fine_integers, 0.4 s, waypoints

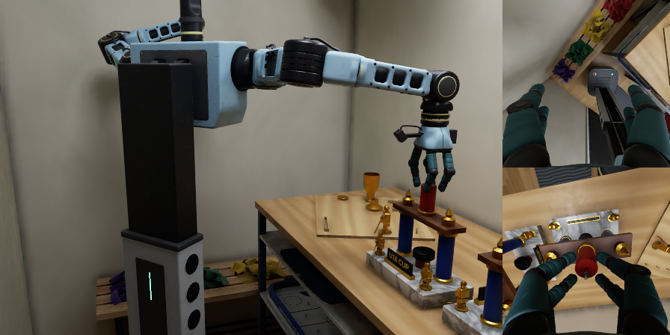R 73 -666 242, 0 0 -100, 76 65 0, 27, tips 19 -21 131, 19 22 131, -19 21 131, -19 -22 131. L 368 240 420, 0 0 -100, 0 -100 0, 112, tips 19 66 131, 19 -66 131, -19 -66 131, -19 66 131. Base. Camera -1031 -885 534, 82 52 -23, 54 -84 -1
7268,-66601,24200,-13072,-28523,23,2665,1881,-2133,13107,1857,2152,13096,-1857,2130,13109,-1857,-2158,13084,36842,24020,41995,-31406,-14,28,11170,1857,6611,13104,1857,-6606,13105,-1857,-6606,13105,-1857,6614,13101,0,0,0

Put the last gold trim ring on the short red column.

12252,-62563,27532,-11297,-29280,38,3652,1880,-2633,13107,1857,2652,13096,-1857,2630,13109,-1857,-2558,13084,36834,24052,41974,-31421,-18,25,11170,1857,6611,13104,1857,-6606,13105,-1857,-6606,13105,-1857,6614,13101,15,0,5
